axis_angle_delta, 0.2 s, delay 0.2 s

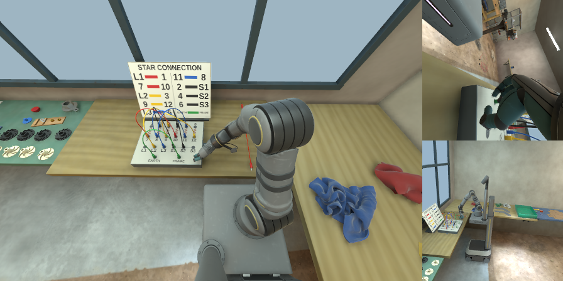R 309 216 61, 22 44 -87, -69 70 18, 14, tips 14 21 90, 14 58 92, 5 36 62. Base. Head 0 57. Camera 9 159 664, 54 0 -84, 0 -100 0

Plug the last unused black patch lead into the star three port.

position: 0.5 -12.5 -2.2; rotation: -0.54 0.82 -0.19 28.5; thumb: 0.0 -0.1 0.0; index: 0.0 -0.1 -0.1; middle: 0.0 0.0 0.0
base: 0.0 0.0 0.0
head: -0.1 0.0
